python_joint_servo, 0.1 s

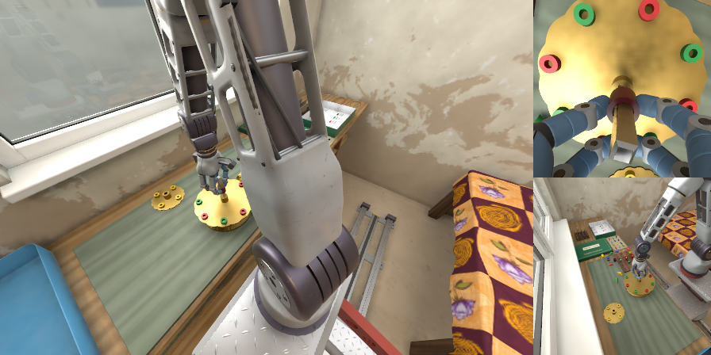R joints 16 20 132 0 28 -126, 651 -110 149, -1 0 -100, -34 94 0, 18, tips 18 -16 145, 18 18 145, -18 5 140, -18 -4 141. Torso joints 430. Base. Head -53 45. Camera 252 125 623, 43 -56 -71, -80 -60 0
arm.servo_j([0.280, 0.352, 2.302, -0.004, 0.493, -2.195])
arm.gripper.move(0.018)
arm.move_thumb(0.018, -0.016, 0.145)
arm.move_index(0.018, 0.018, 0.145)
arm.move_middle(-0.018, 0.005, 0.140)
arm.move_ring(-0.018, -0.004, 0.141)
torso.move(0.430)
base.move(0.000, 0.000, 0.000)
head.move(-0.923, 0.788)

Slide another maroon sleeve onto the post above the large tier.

arm.servo_j([0.280, 0.400, 2.312, -0.005, 0.433, -2.194])
arm.gripper.move(0.003)
arm.move_thumb(0.018, 0.022, 0.120)
arm.move_index(0.018, -0.033, 0.107)
arm.move_middle(-0.018, -0.032, 0.111)
arm.move_ring(-0.018, 0.032, 0.111)
